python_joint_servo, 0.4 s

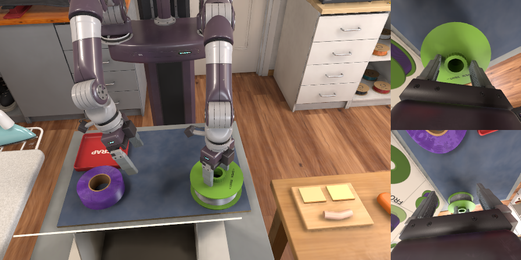R joints -2 51 15 64 24 49 -99, 581 -99 155, 3 31 -95, -100 9 0, 94. L joints -6 67 13 48 0 52 51, 604 133 80, 0 0 -100, -70 71 0, 68. Torso joints 745. Base. Camera 1146 38 755, -74 5 -67, 8 100 -2
right.servo_j([-0.040, 0.898, 0.257, 1.126, 0.421, 0.857, -1.722])
right.gripper.move(0.094)
left.servo_j([-0.104, 1.168, 0.222, 0.843, -0.003, 0.902, 0.885])
left.gripper.move(0.068)
torso.move(0.745)
base.move(0.000, 0.000, 0.000)

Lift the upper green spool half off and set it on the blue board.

left.servo_j([-0.104, 1.170, 0.220, 0.841, -0.005, 0.906, 0.858])
left.gripper.move(0.028)
